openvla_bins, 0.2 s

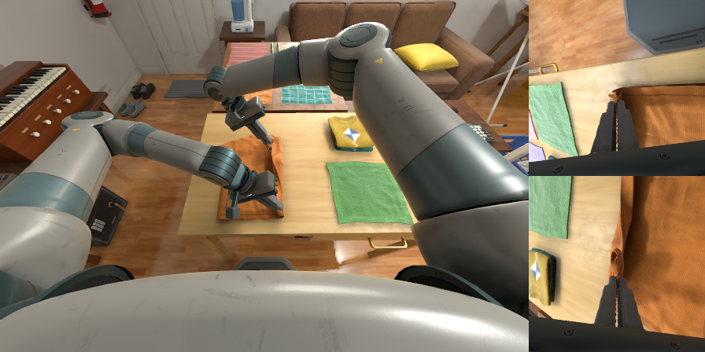R 11 -136 675, 53 46 72, -85 29 44, 4. L 42 97 567, 52 46 72, -85 28 44, 4. Base. Head 0 57. Camera 1340, 0 -54 -84

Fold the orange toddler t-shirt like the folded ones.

117 132 134 128 138 122 11 124 129 130 128 137 122 0 128 128 128 128 128
